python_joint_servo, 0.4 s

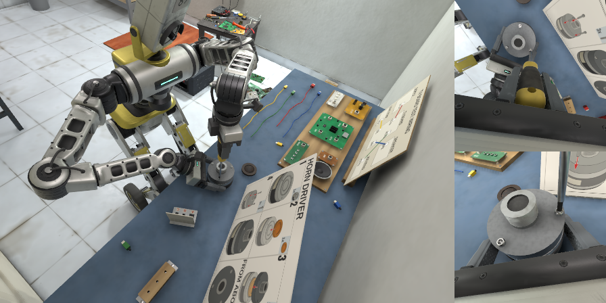R joints 83 55 -102 129 -152 31 58, 440 -51 804, 57 66 -50, 76 -65 0, 92. L joints 119 -11 -94 46 -62 103 -61, 462 -83 996, 0 0 -100, 87 -50 0, 32. Torso joints 239. Base. Camera 749 -440 1538, -39 51 -77, 71 69 10
right.servo_j([1.452, 0.967, -1.773, 2.258, -2.658, 0.545, 1.006])
right.gripper.move(0.092)
left.servo_j([2.077, -0.188, -1.640, 0.803, -1.089, 1.794, -1.060])
left.gripper.move(0.032)
torso.move(0.239)
base.move(0.000, 0.000, 0.000)

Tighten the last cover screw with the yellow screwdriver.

right.servo_j([1.456, 0.968, -1.775, 2.257, -2.652, 0.541, 1.001])
right.gripper.move(0.088)
left.servo_j([2.123, -0.201, -1.743, 0.788, -0.986, 1.754, -0.121])
left.gripper.move(0.018)
